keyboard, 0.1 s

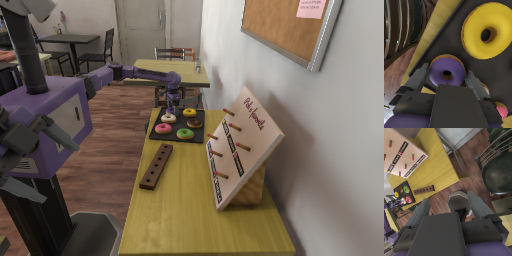R -239 286 320, 38 88 30, -24 40 -88, 94. L -88 631 1299, 0 100 0, 44 0 -90, 91. Camera 658, 3 50 87, 100 -5 0

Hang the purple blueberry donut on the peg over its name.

L> x2
